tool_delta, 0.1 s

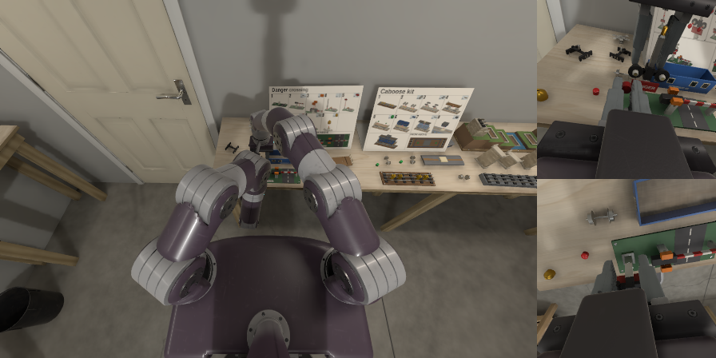R -27 763 542, 1 100 -1, 100 -1 -3, 33. L -63 773 463, 3 21 98, 100 1 -4, 13. Base. Head 0 60. Camera 863, 0 87 49, 100 0 0

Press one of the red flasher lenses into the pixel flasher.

R500500500 L504508503501510499487 B500500500 E501499
